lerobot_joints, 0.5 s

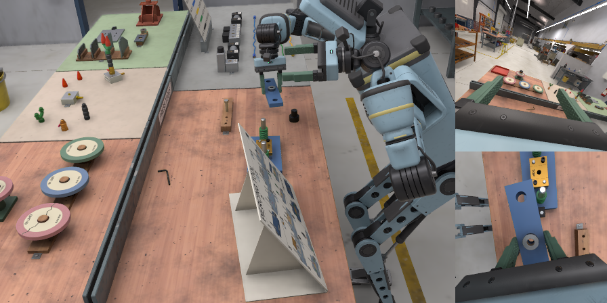R joints 128 41 -82 113 -72 85 -24, 446 -114 184, -4 27 -96, 99 13 -1, 50. L joints 74 80 22 129 77 -76 -137, 413 410 512, 99 -11 -7, -10 -98 16, 110. Torso joints 372. Base. Camera 477 1587 1013, 7 -84 -54, -100 -5 -7
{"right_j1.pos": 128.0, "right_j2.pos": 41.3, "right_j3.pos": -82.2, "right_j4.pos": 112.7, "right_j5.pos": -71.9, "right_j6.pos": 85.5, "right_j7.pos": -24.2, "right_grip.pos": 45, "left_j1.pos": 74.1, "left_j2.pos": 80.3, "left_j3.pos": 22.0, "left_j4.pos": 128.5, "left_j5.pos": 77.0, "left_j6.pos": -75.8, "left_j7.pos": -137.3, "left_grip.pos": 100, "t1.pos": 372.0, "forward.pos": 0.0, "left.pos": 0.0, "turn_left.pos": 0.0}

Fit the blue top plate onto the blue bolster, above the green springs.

{"right_j1.pos": 130.7, "right_j2.pos": 21.6, "right_j3.pos": -83.1, "right_j4.pos": 99.2, "right_j5.pos": -74.0, "right_j6.pos": 83.4, "right_j7.pos": -14.0, "right_grip.pos": 34, "left_j1.pos": 74.1, "left_j2.pos": 80.1, "left_j3.pos": 22.2, "left_j4.pos": 128.6, "left_j5.pos": 77.1, "left_j6.pos": -76.0, "left_j7.pos": -137.4, "left_grip.pos": 100, "t1.pos": 372.3, "forward.pos": 0.2, "left.pos": 0.2, "turn_left.pos": 0.0}
